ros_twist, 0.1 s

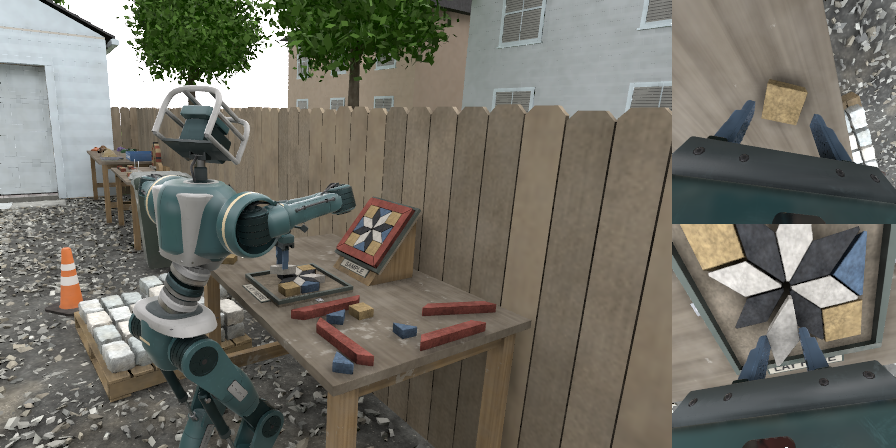R 368 23 90, 1 0 -100, -28 -96 0, 40. L 386 395 66, 0 1 -100, -63 78 0, 76. Base. Camera -683 -1189 623, 72 65 -23, 68 -74 3

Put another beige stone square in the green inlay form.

right_twist: {linear: {x: -0.009, y: 0.016, z: 0.001}, angular: {x: 0.00, y: 0.00, z: 0.00}}
right_gripper: {position: 0.034}
left_twist: {linear: {x: -0.009, y: 0.004, z: -0.001}, angular: {x: 0.00, y: 0.00, z: 0.00}}
left_gripper: {position: 0.076}
cmd_vel: {linear: {x: 0.000, y: 0.000}, angular: {z: 0.00}}
